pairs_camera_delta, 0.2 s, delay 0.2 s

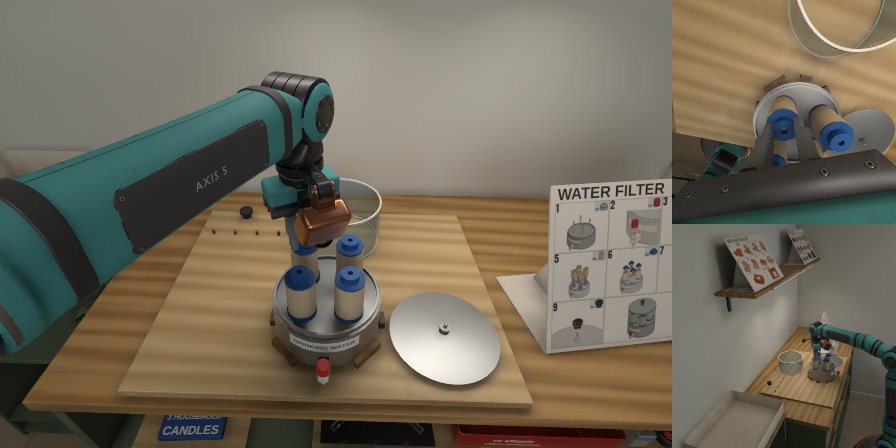R -54 25 599, -1 79 61, 90 -26 34, 27. Camera 573, 1 -79 -61

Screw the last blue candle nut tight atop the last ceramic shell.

position x=+0 y=-1 z=+0 rotation rx=-0.3 ry=+31.2 rz=+23.9 grip=-8
